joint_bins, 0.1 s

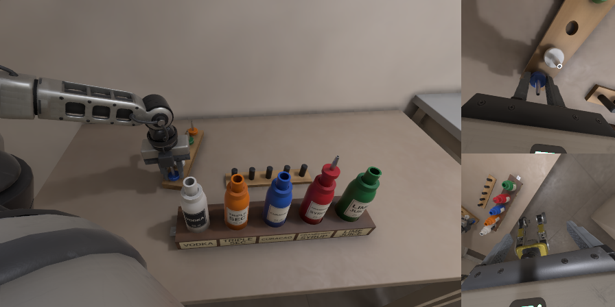R joints 158 27 -125 84 -34 103 -136, 371 -159 1303, 0 0 -100, 0 -100 0, 110. L joints 60 83 -89 107 -103 64 -107, 338 416 820, 0 0 -100, 72 -70 0, 30. Torso joints 430. Base. Head 36 45. Camera 105 48 1306, 57 42 -71, 59 -81 0

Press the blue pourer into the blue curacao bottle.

128 128 128 128 128 128 128 255 128 128 128 128 128 128 128 2 128 128 128 128 128 128
